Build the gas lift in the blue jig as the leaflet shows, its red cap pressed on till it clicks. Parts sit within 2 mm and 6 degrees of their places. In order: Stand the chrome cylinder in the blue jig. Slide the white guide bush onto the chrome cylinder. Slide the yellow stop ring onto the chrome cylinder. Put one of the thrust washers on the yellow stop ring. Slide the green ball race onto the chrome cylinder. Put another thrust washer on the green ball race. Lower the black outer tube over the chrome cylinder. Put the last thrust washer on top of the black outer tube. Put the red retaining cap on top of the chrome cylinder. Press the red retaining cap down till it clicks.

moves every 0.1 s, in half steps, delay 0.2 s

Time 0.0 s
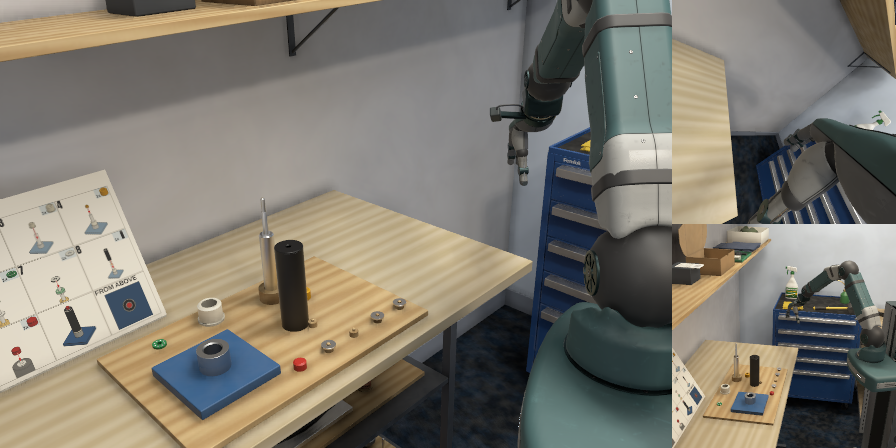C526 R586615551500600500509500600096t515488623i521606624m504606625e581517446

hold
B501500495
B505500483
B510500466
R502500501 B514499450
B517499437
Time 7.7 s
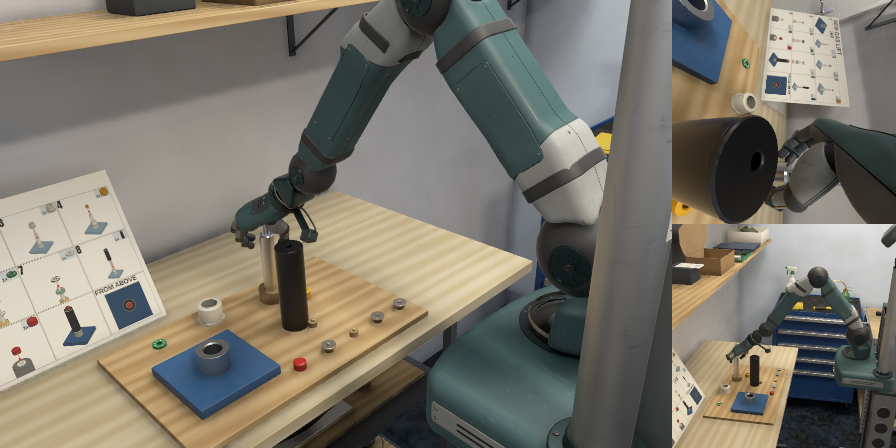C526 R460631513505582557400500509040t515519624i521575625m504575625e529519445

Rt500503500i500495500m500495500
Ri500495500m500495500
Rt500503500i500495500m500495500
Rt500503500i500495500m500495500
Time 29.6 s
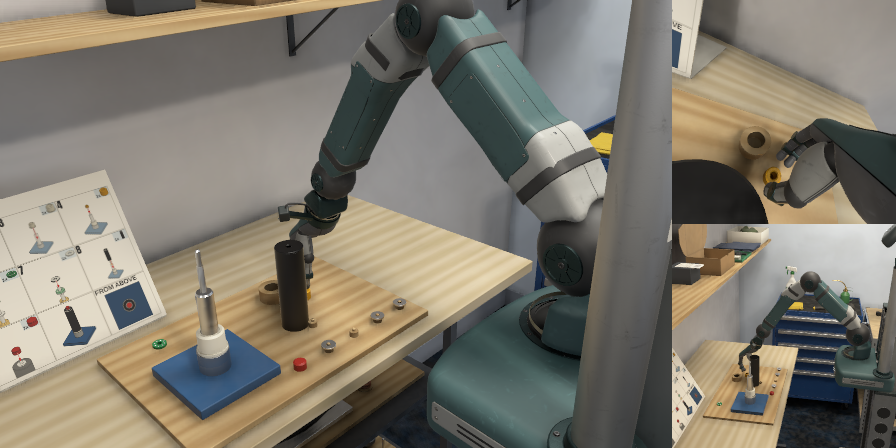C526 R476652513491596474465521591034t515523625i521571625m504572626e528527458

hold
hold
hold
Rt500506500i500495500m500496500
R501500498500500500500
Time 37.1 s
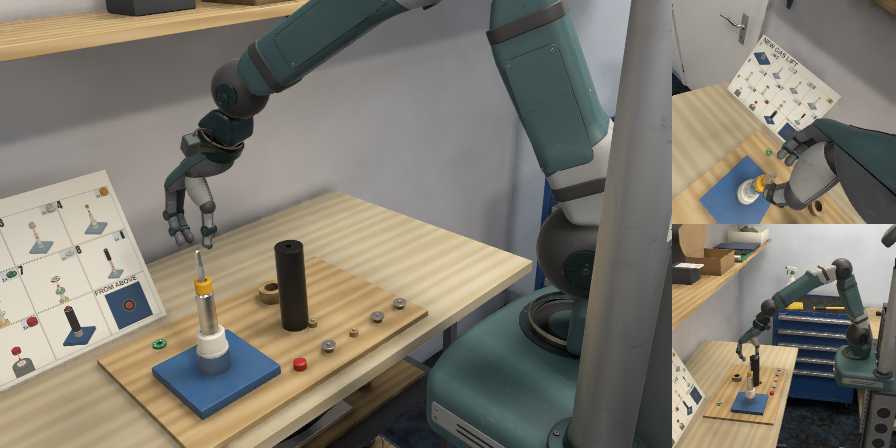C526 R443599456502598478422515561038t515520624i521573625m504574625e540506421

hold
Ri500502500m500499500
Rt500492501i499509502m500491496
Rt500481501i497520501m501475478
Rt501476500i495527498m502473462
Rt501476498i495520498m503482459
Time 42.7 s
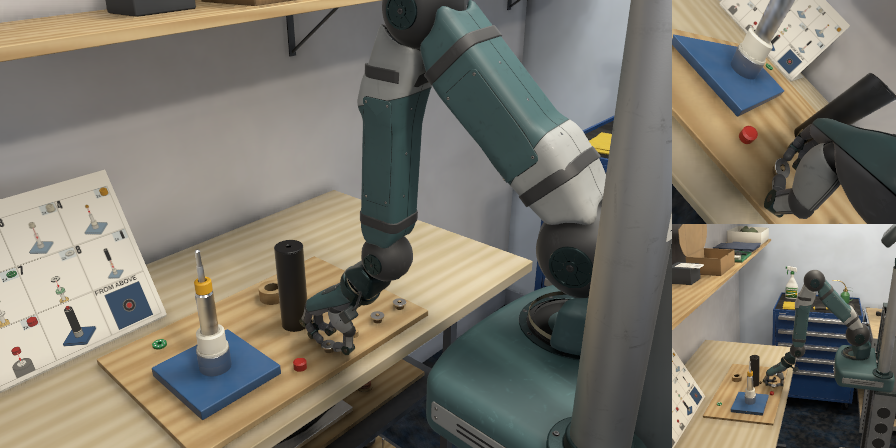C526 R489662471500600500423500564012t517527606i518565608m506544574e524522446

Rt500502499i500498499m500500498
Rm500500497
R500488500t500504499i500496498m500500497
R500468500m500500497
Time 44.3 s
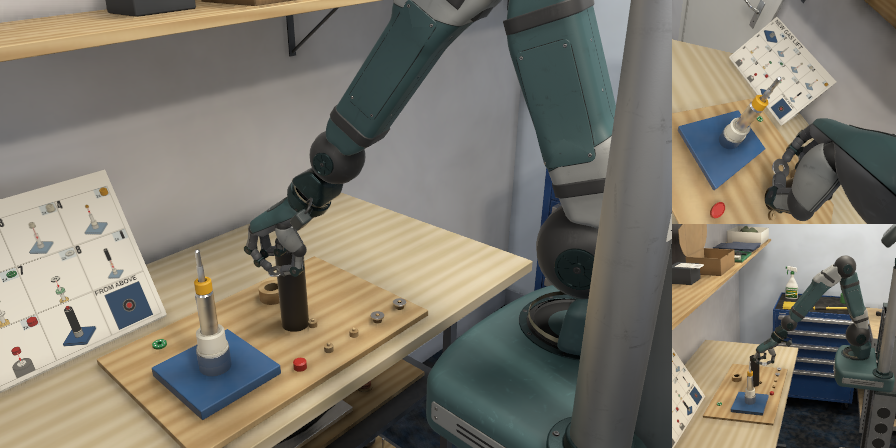C526 R469620466500600500415500552009t517529607i518563608m506544565e548504422

R422438470500486500500
R423454468500486500500
R433476472499490502500
R452498479499492502500
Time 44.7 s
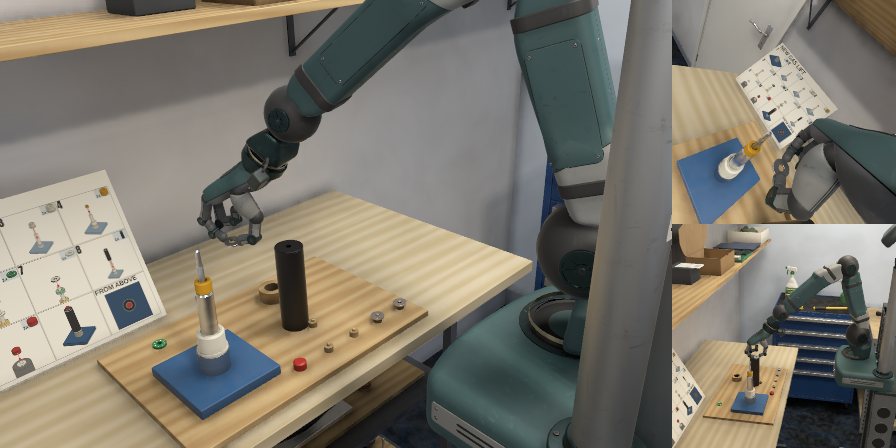C526 R454605461500600500410500543009t517529607i518563608m506544565e547504419

R471506485
hold
R498502496
hold
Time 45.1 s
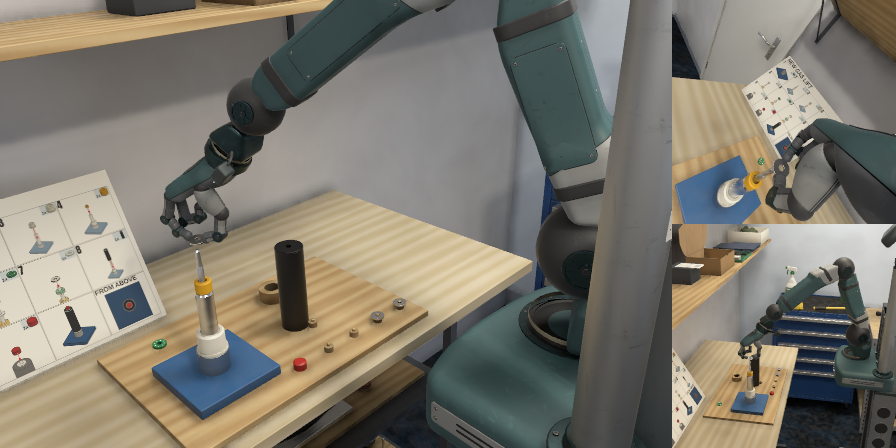C526 R443603457500600500408500538009t517529607i518563608m506544565e542505420

hold
hold
R502502501495506501500
R502504501489516503500
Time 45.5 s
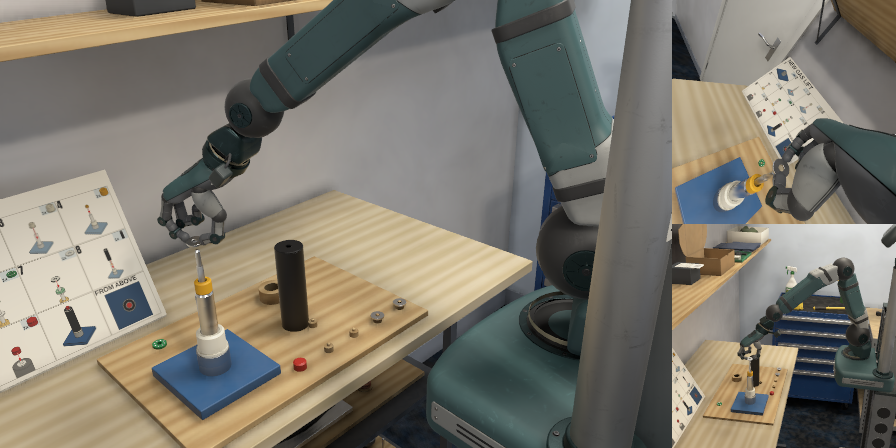C526 R443603457500600500408500538009t517529607i518563608m506544565e542505420

R503506502485522502500
R502508504484524504500
R502508504486522503500
R502510501488518505500
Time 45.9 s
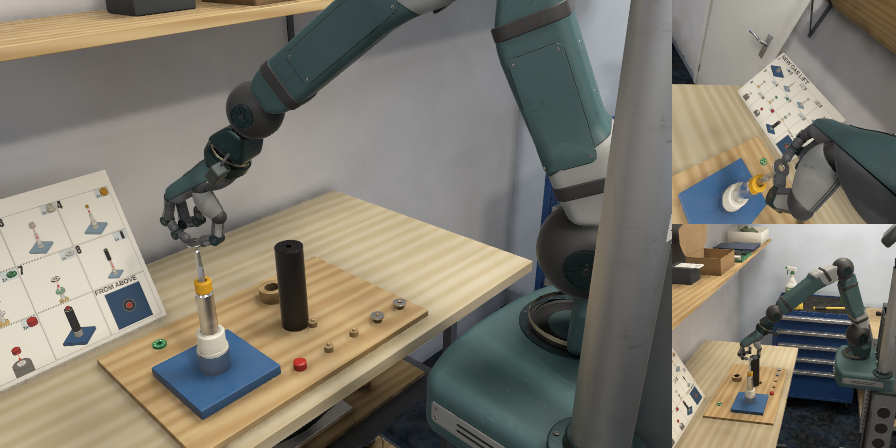C526 R443603457498600494411501546009t517529607i518563608m506544565e541505421

R502512501492512502500
R502518501496506502500
R501524503
R500528500
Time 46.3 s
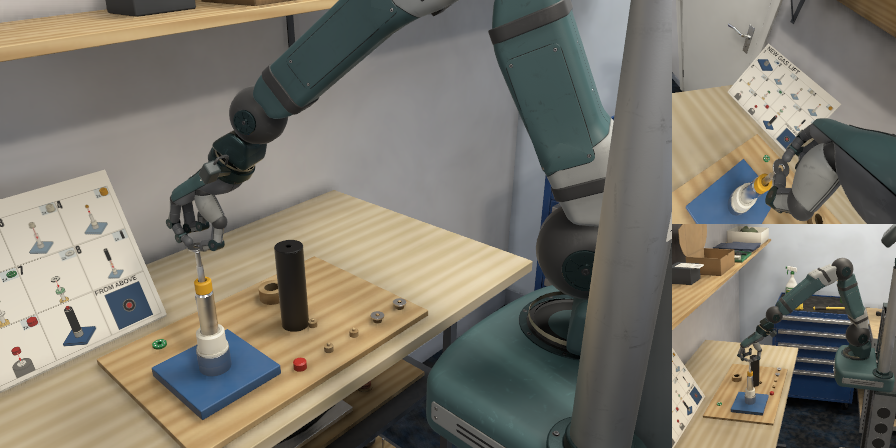C526 R443606456494599486418504557009t517529607i518563608m506544565e541506421

R500528500
R500526500
R502516501
R502506501
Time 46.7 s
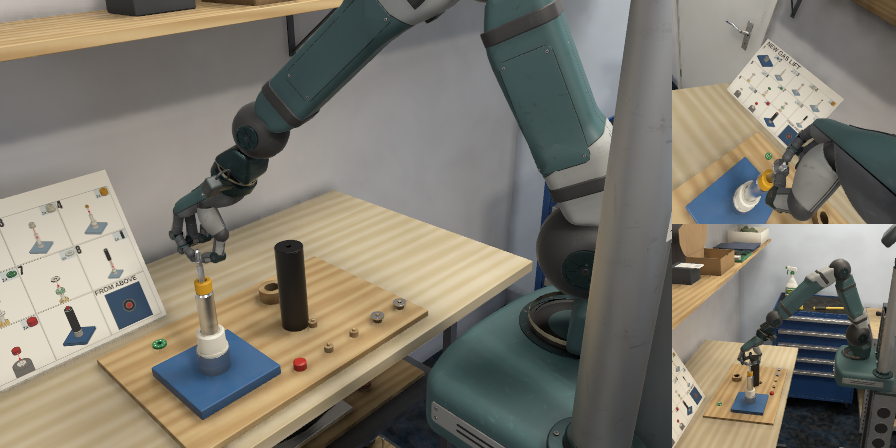C526 R443611456494599485419503558009t517529607i518563608m506544565e538507422

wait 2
Rm500501499
Rt500501500i500499500m500501500
Rt500499500i500501500m500499500
Rt500496501i500503500m500499501
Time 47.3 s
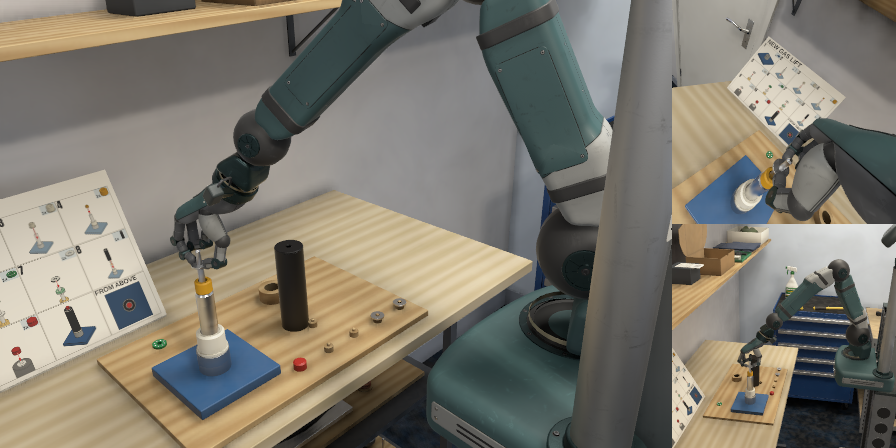C526 R443613457493599486419503558009t517529607i518563608m506544565e537507423

Rt499494501i499505500
Rt499492501i499510500m500500504
R500500500t500495500i499507500m500500506
Rt500498499i499503500m500500506
R500496500m500500505
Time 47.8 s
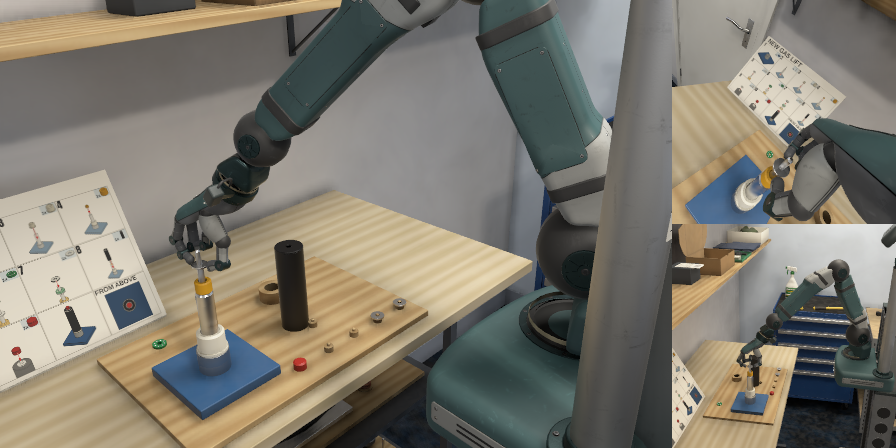C526 R444613457494599485419503558020t517522608i517571608m506543567e537507423

R500472500
R500450500m500500502
R496444502
R487456506498500499500
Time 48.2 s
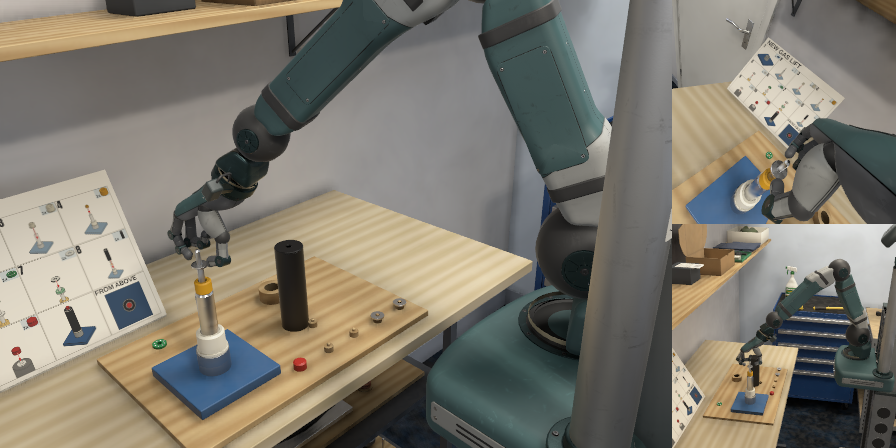C526 R443610457494599485419503558021t517521607i517572608m506543573e538507422

R459474522499502497500
R431492538498502496500
R415518549498502496500
R413544553498502496500
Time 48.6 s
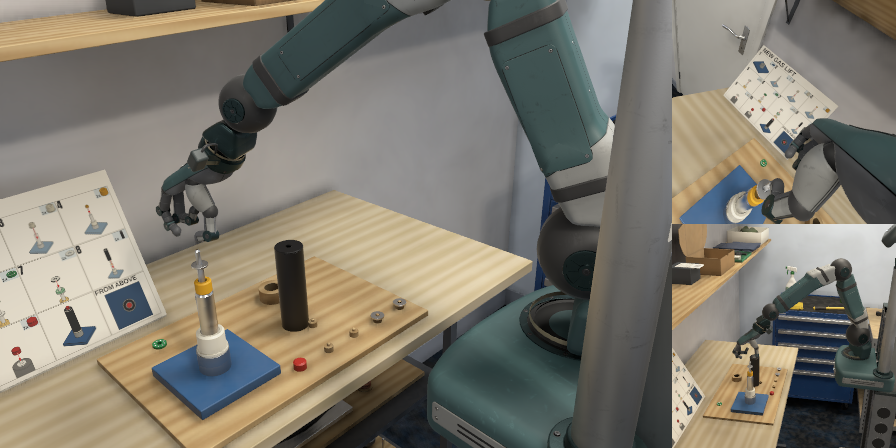C526 R438602459495599485419504558021t517521607i517572608m506543574e539506422

R424570550499504497500
R436588546499504497500
R451600539499502497500
R464608532499502497500
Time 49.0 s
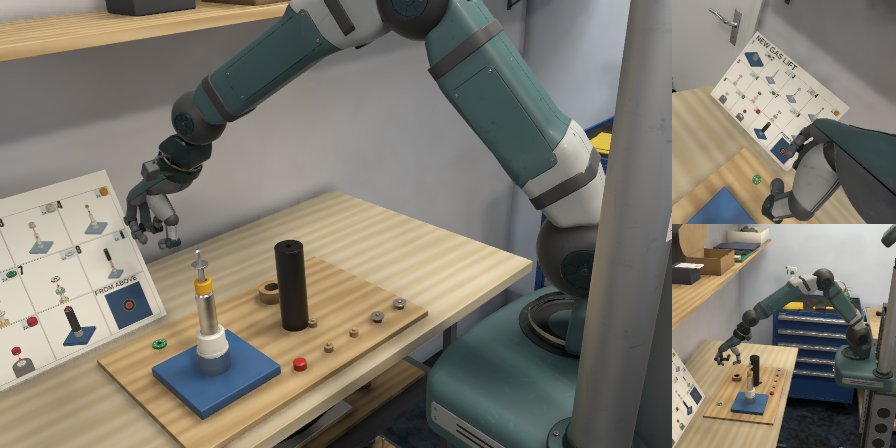C526 R422612470498599483420509560021t517521607i517572608m506543574e522517430

R475614527498504499500
R484616523498504499500
R493614516499502497500
R499606513499502497500
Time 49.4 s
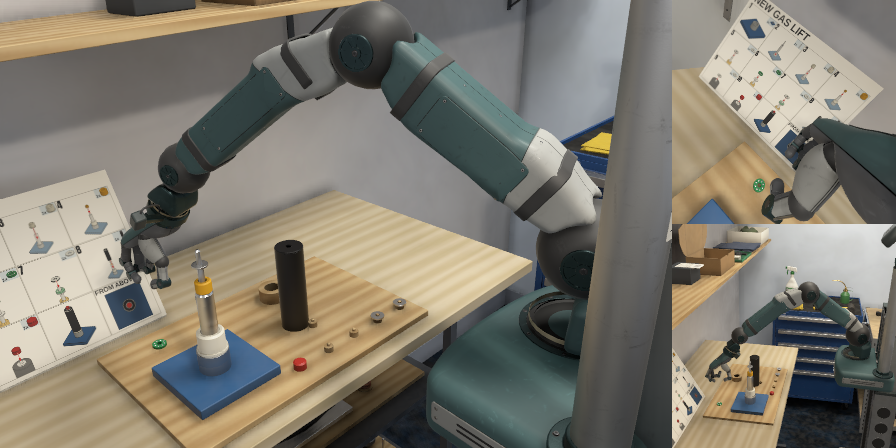C526 R414634476500598482422512561021t517521607i517572608m506543574e508531438

R502586508
R502560504498502499500
R502530501
R502510501500500500500
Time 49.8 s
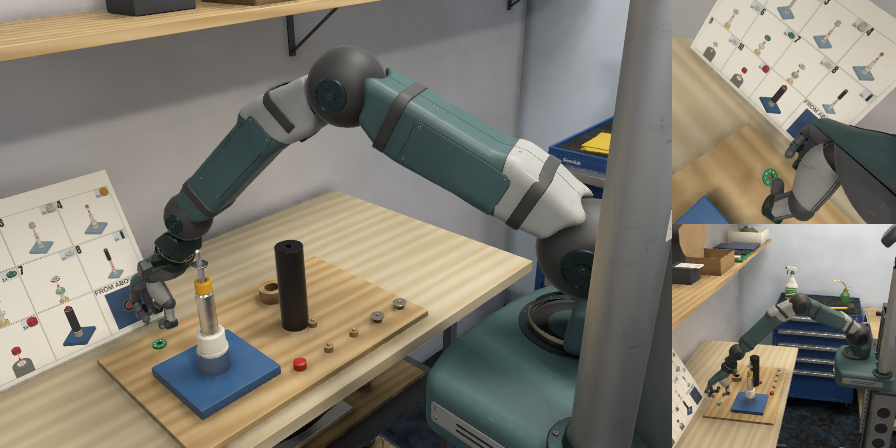C526 R414654478502598481423514562021t517521607i517572608m506543574e501544442

R502500501
hold
hold
hold
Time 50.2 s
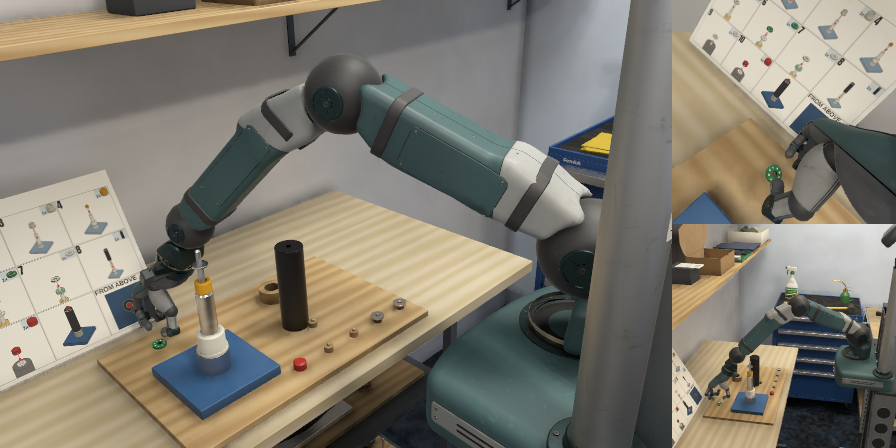C526 R414657478502598480423514562021t517521607i517572608m506543574e500546443

R500514500
R500528500
R500534500
R500526500
R500516500
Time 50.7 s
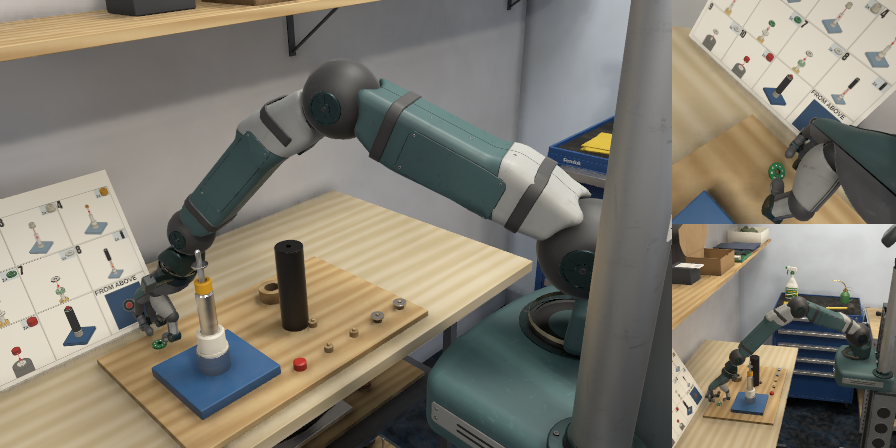C526 R414660478502598480423514562021t517521607i517572608m506543574e499548443

hold
Ri500501500
hold
Rt500505500i500496501
Ri500496501
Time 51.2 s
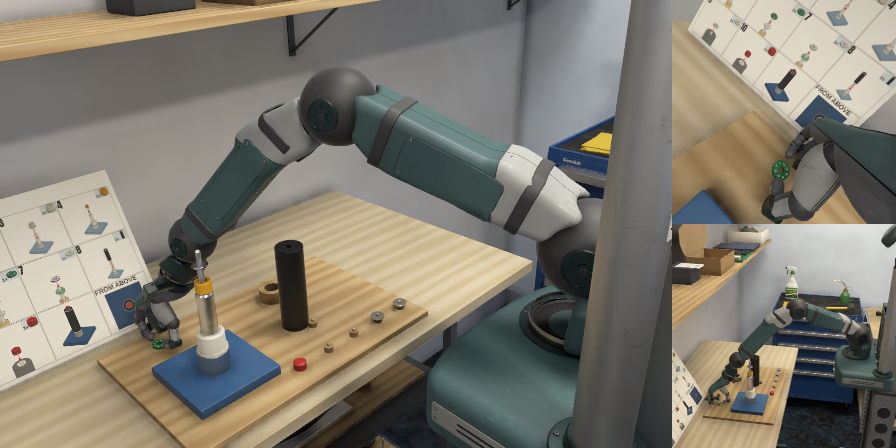C526 R414663478502598481423514562021t517521607i517571607m506543574e498550444

R503502499i500495501
Rt501503500i501495500
Ri501495500
Ri501495500
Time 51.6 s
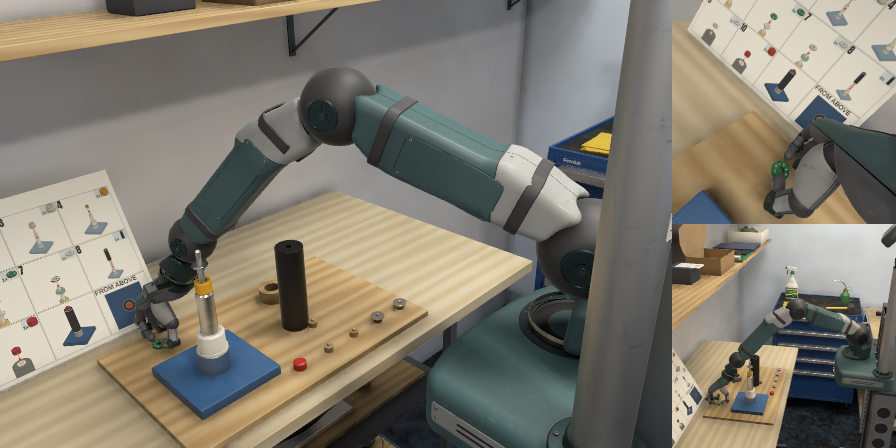C526 R414663478502598481423514562014t517526607i517568608m506543574e498550444

Rt500502500i500495500
Rt500503500i500495500
Rt500500499i500499499
Rt500502498i501497498m500500498
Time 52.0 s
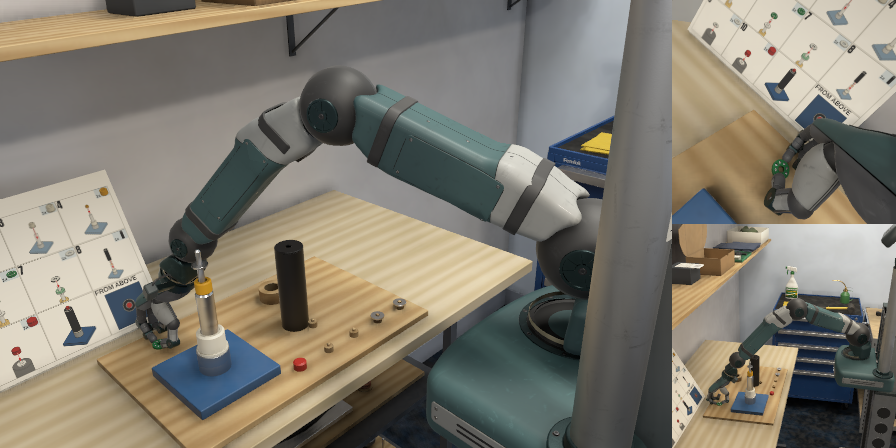C526 R414663478502598481423514562010t518528607i518563608m506543574e498550444

R500496500t500503498m500500497
R499470497t500504498i500496499m500500497
R500438496i500496499m500500497
R504410486500498500500t499501499i500497499m500500497
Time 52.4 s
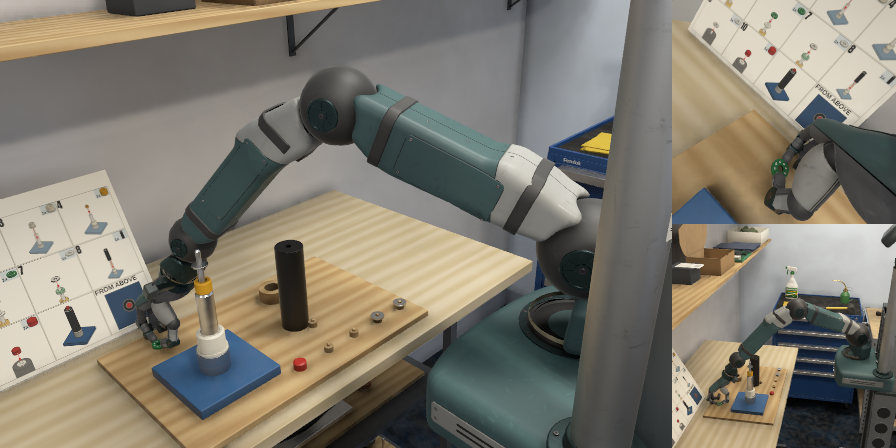C526 R414662478502598480423514562010t518528607i518563608m506543572e498550444

R507396476500496500500m500500497
R510392467500496500500m500501498
R515392463500496500500t500501499
R520394458498494499500i501496498
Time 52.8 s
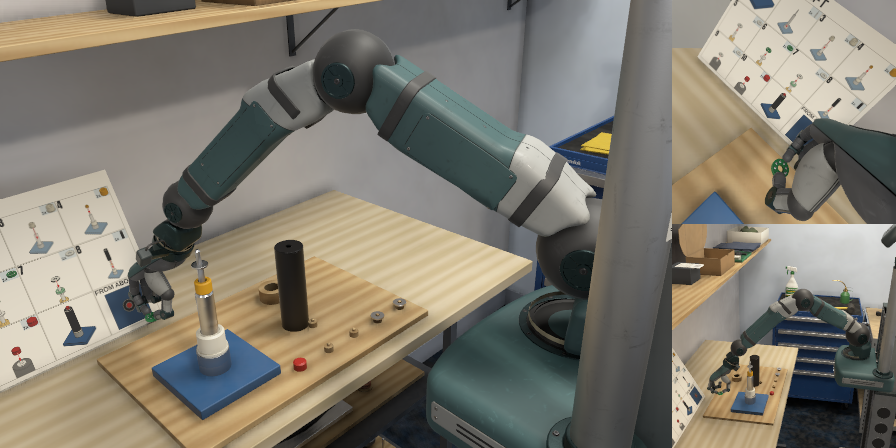C526 R415644475502598481422513561009t517529607i518563608m506543568e503539440

R525398454499494497500t500502499
R531402451499494497500m500500499
R540404452500494500500t500503498i501495498
R550408455500496500500m500500498
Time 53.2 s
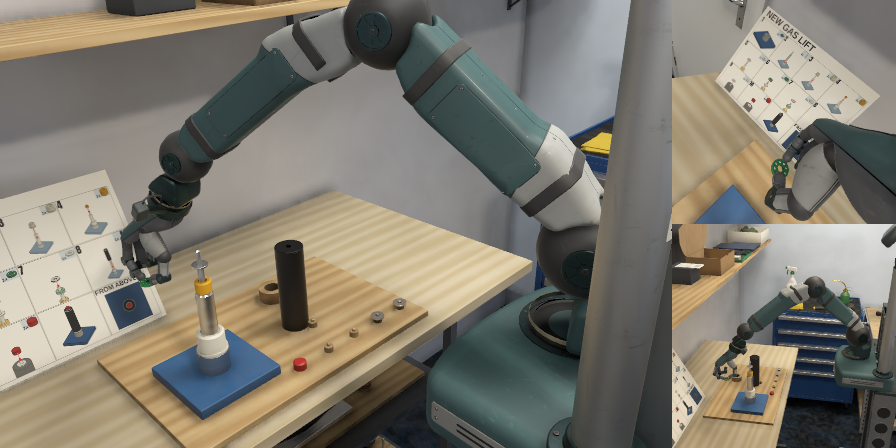C526 R420623466503598481420514558010t518529607i518563608m506544567e513525433

R561418460
R572436468
R578458481499502497500
R564482494499504497500
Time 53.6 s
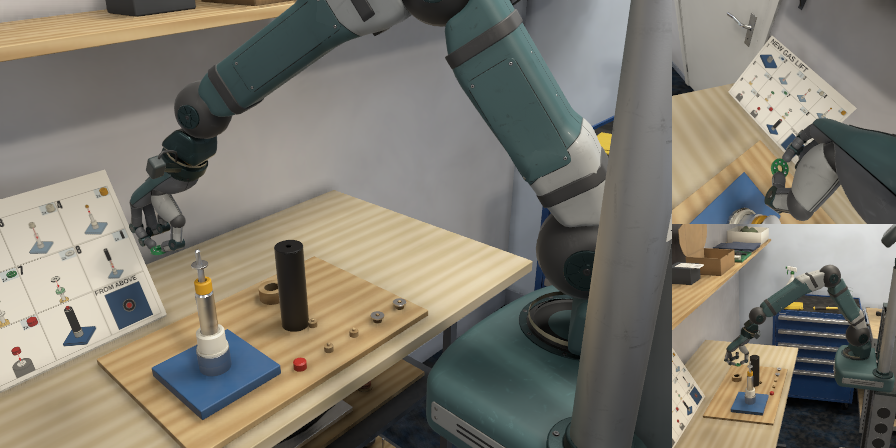C526 R431605458503598481418513556010t518529607i518563608m506544565e527513426

R546500502498504499500
R521506503t499502498i500496498
R508504502t499501499i500497499
Rm500500501
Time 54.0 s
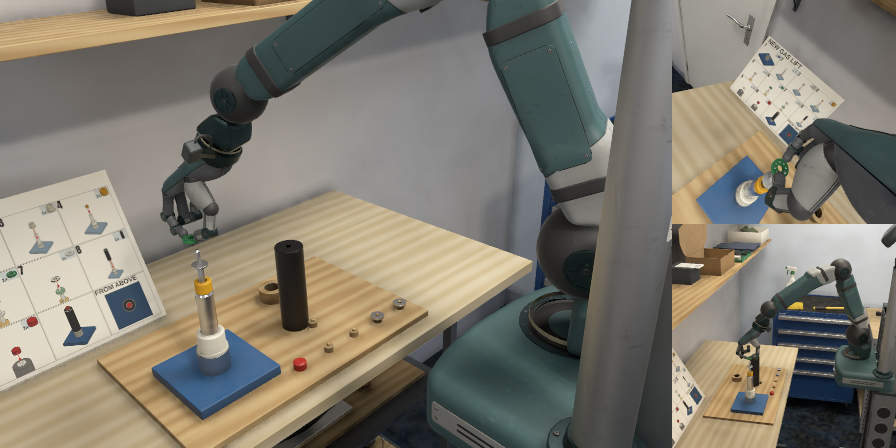C526 R443601456503598481420514558010t518529607i518563608m506544565e539506422

Rm500500502
R499500502500500500500
hold
hold
hold
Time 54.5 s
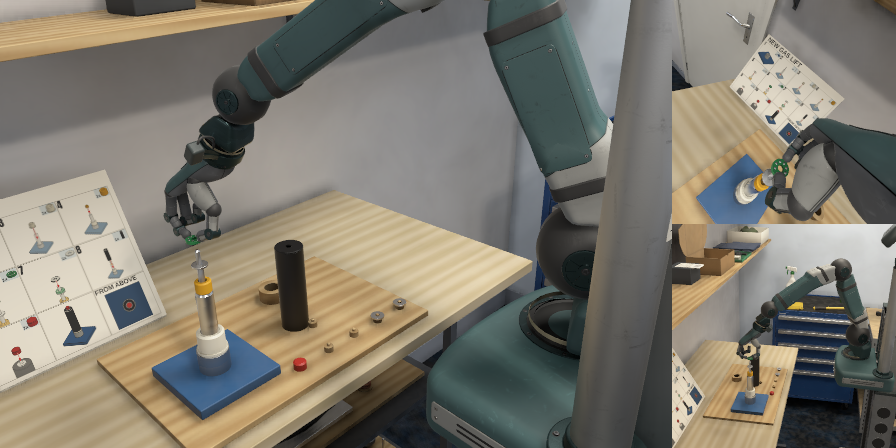C526 R443602456503598481420514558010t518529607i518563608m506544567e539506422

R503510502501500503500
R505518503503502507500
R503522502
R502522501
R500522500
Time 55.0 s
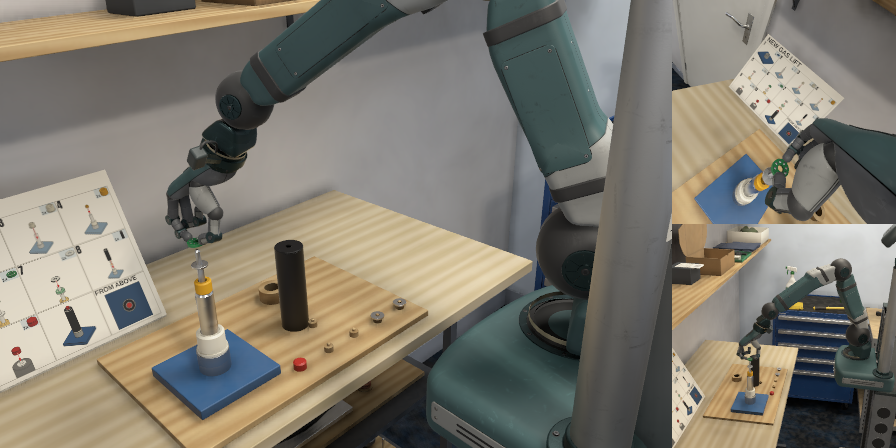C526 R443604457501598482420512559010t518529607i518563608m506544567e539506422

R500524500
R500524500
R500522500
R500514500
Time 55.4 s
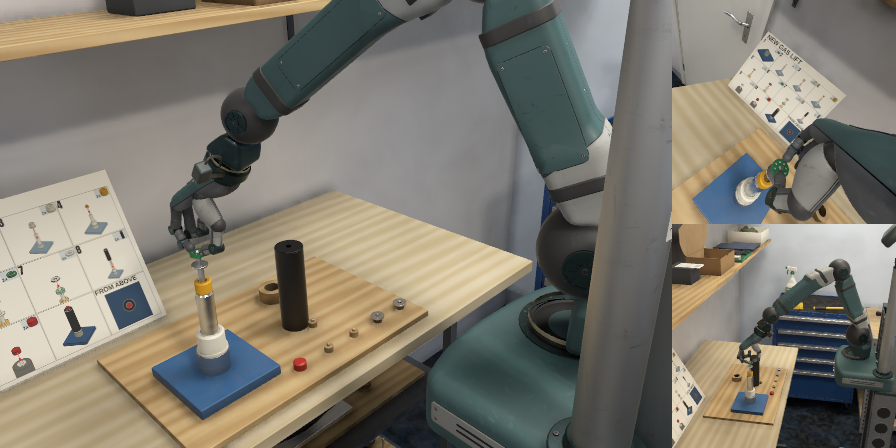C526 R444608457500598482420511559010t518529607i518563608m506544567e538507422

hold
hold
Rm500500501
Rt500500499i500499500m500500501
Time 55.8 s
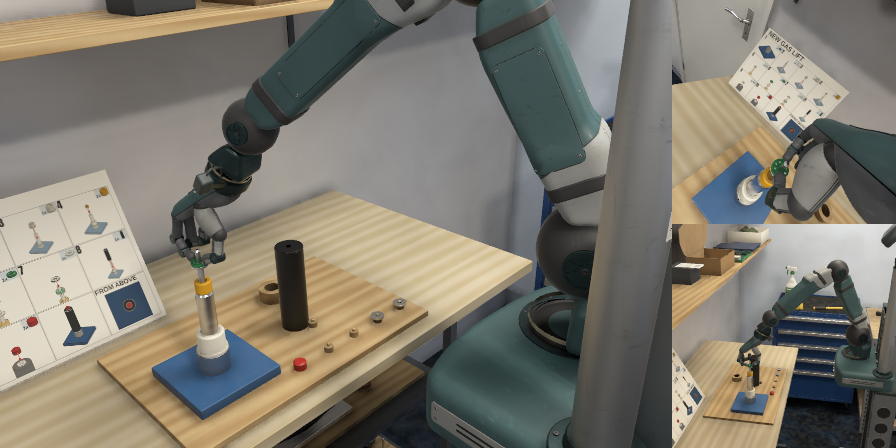C526 R443611457500598482420511559010t518529607i518563608m506544567e536508423

Rt500499500i500501500m500500499
Rt500497500i500503500m500500499
Rt499494502i499506500
Rt499493501i499508499m500500503
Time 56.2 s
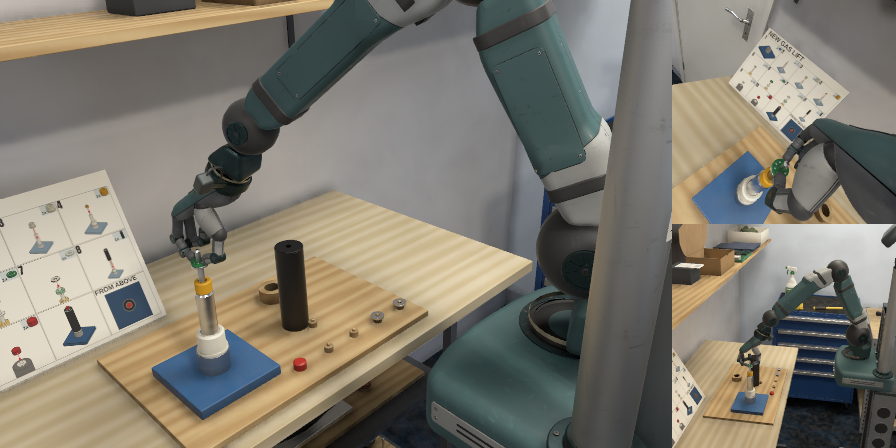C526 R443611457500598482420511559010t517528606i518564608m506544568e536508423

Rt499496500m500499505
Rm500500505
R502496501t500500499m500500504
R502476501
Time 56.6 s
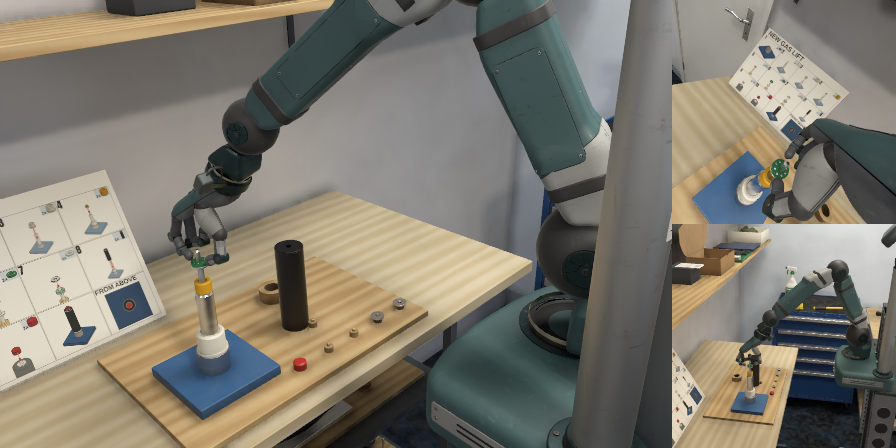C526 R443611457500598482420511559021t517522608i517571608m506544570e536508423

R502456501m500500502
R503454502
R512468507502502501500
R538488522502504501500
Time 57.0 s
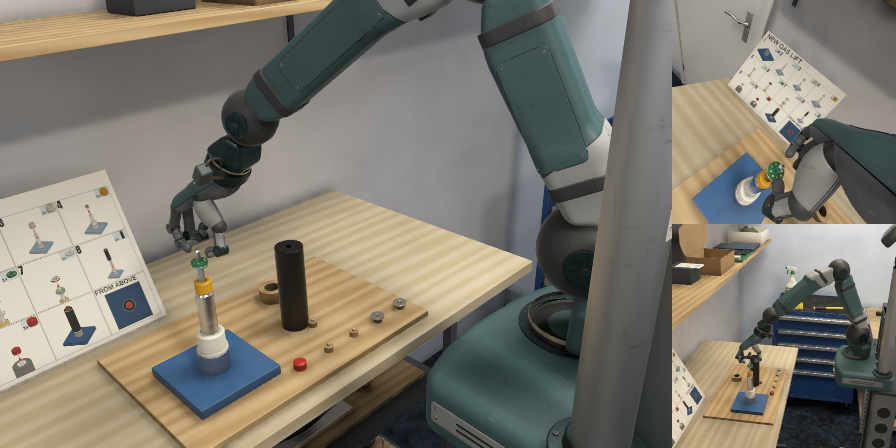C526 R444607457500598482420511559021t517522607i517572607m506544574e538507422

R567500540504508500500
R589512550505510499500
R596522554505512499500
R597534555505514499500
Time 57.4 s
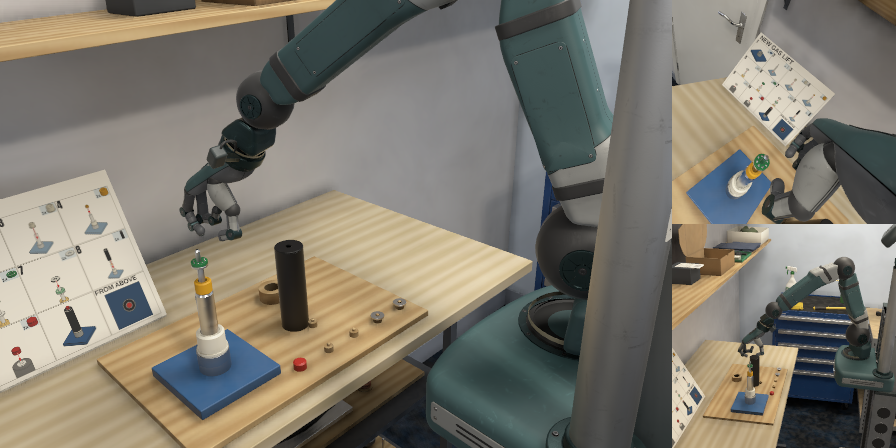C526 R451603461499599484422509562021t517522607i517572607m506544574e545504421

R597540555505514499500
R597544555505516499500
R596550554507516497500
R592558552508516498500
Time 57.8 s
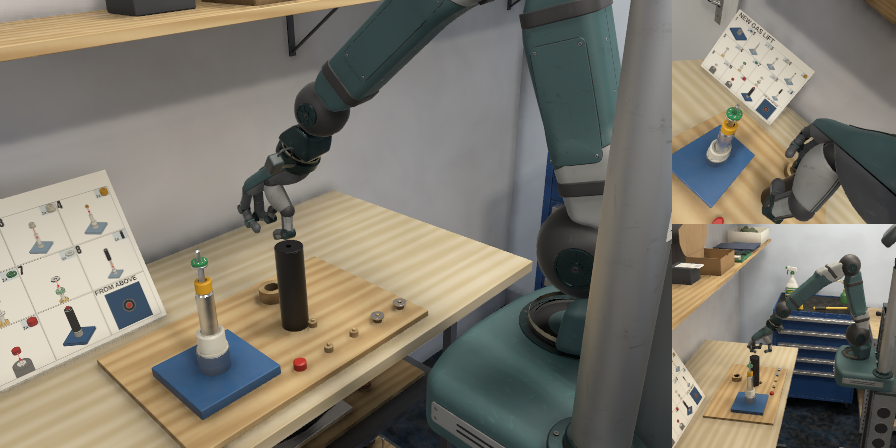C526 R470609472498599488428507569021t517522607i517572607m506544574e553503420

R590564551508514498500
R586572547507514497500
R582578542507514497500
R578586537507514497500
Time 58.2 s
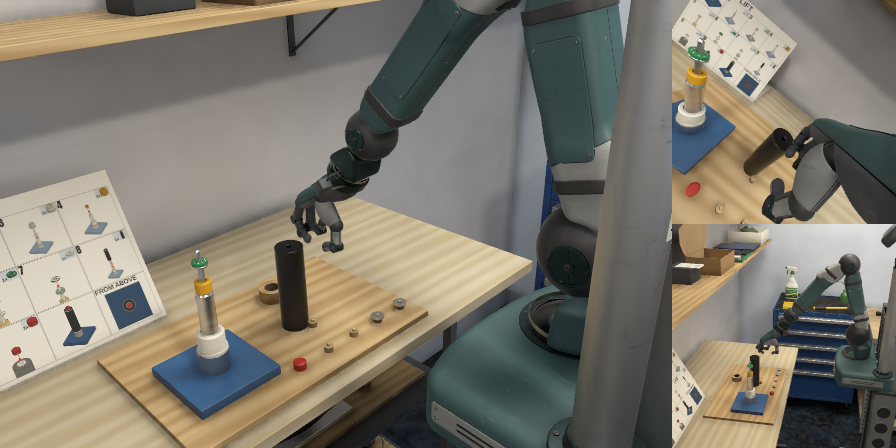C526 R488621482497600493436504577021t517522607i517572607m506544574e554503423

R571592533507512497500
R559594526507508497500
R547592519507506497500
R533578508
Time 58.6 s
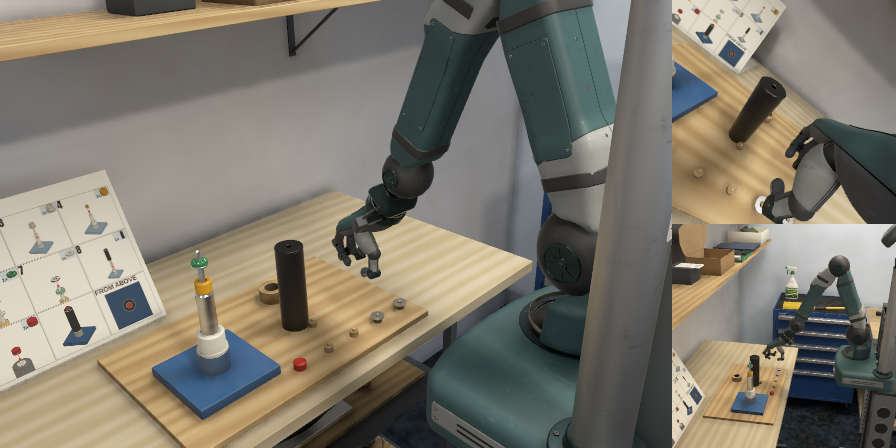C526 R503638489499600497444502583021t517522607i517572607m506544574e548507435

R520556502
R509530501503500499500
hold
hold
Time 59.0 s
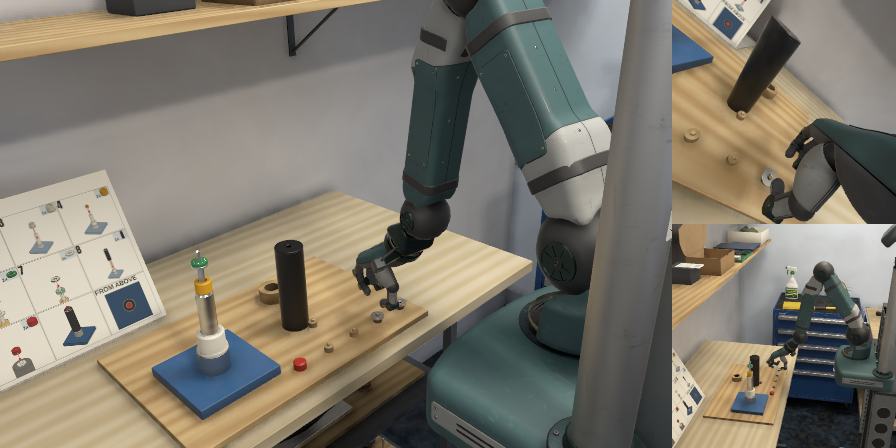C526 R510654491500600499446500584021t517522607i517572607m506544574e541516450

hold
hold
R502514501
R500530500
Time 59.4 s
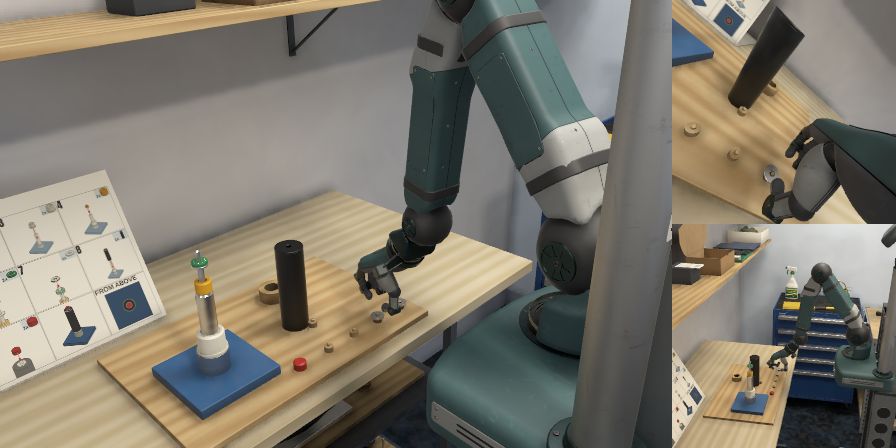C526 R511655491500600500446500584021t517522607i517572607m506544574e541517451

R499534502
R500528500
hold
R500504500
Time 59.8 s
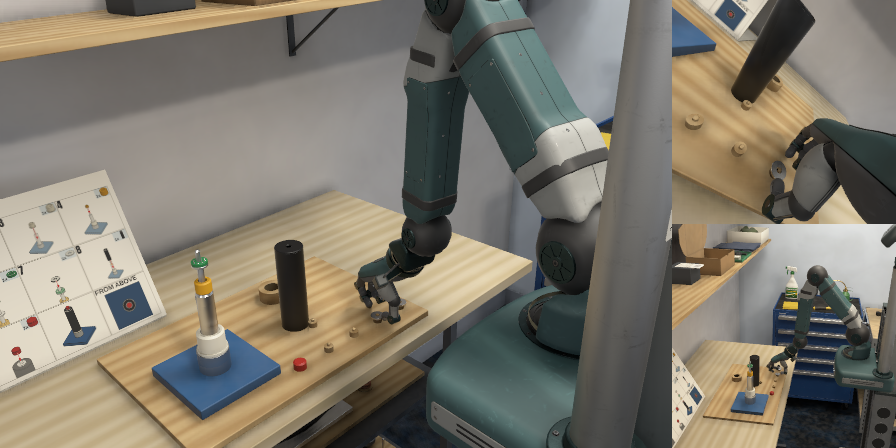C526 R511660491500600500446500584021t517522607i517572607m506544574e538520455

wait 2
Rt501505500i501495500
hold
Ri500495500
Ri500495501
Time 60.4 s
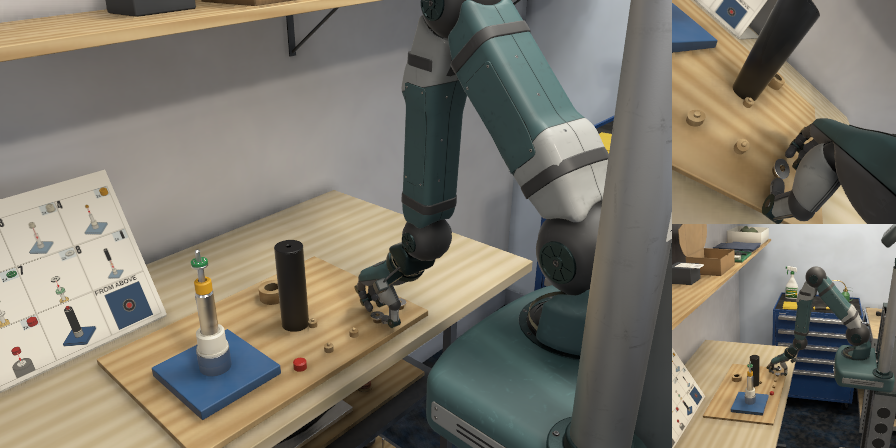C526 R511661491500600500446500584020t517522607i517571607m506544574e537522457

Rt500501500
Rt500502500i501495500
Rt500503500i501494500
Ri500497500
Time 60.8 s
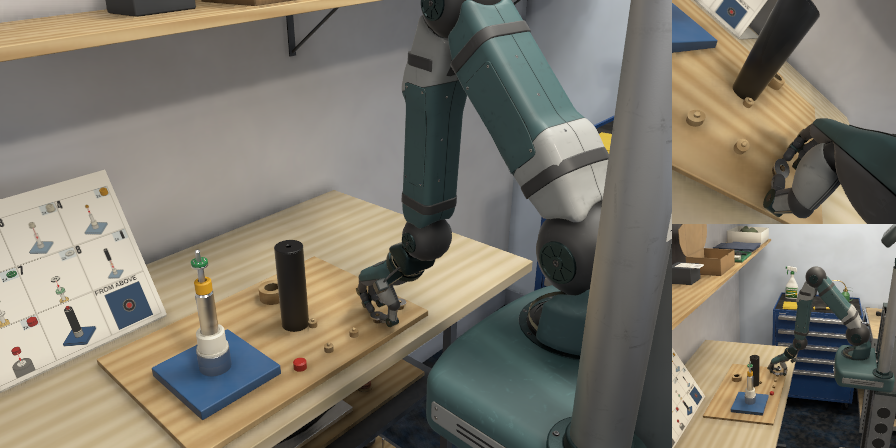C526 R511661491500600500446500584012t518527607i517565608m506544574e537522457

Rt500501499i500498499m500500499
Rt500502498i500497497m500500497
R500498500
R500474500t501504498i501495498m500500497
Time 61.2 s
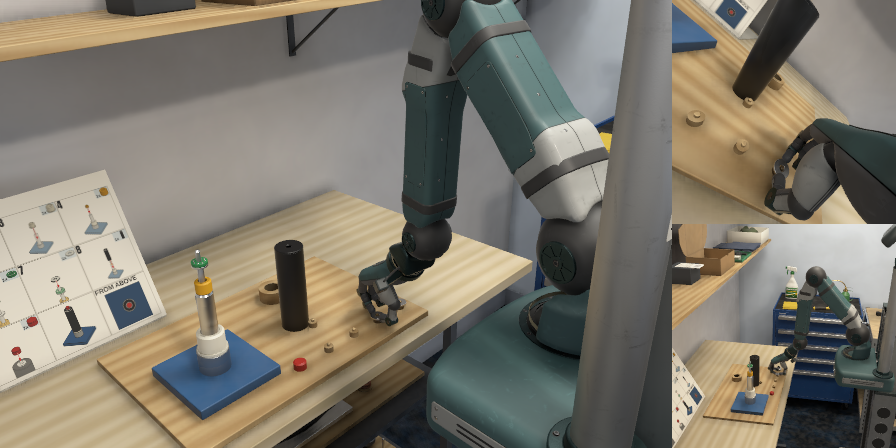C526 R511661491500600500446500584010t517528607i518563609m506544574e537522457

R496444500500498500500t500504499m500500497
R484416495500494500500t500503499m500500497
R469402489500490500500m500500497
R454398484500488500500
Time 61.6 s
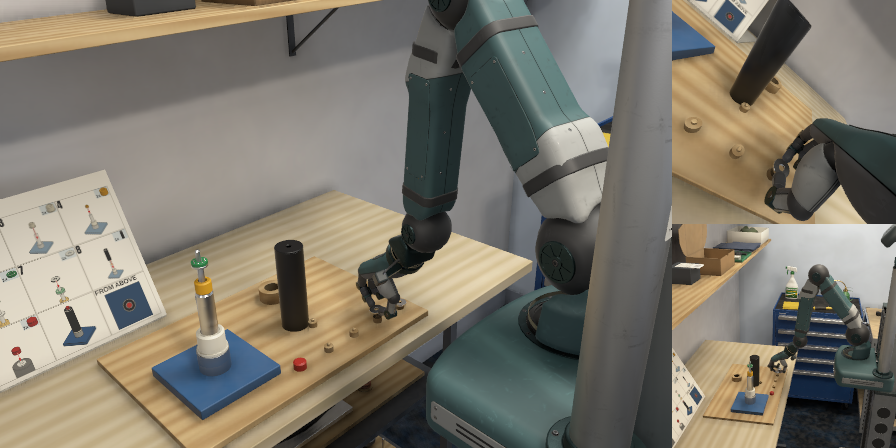C526 R510656491500600500445500584009t518529606i518563608m506544570e540517452

R442402480498484499500m500500497
R431406475498482499500
R425412469500480500500
R419418464500478500500
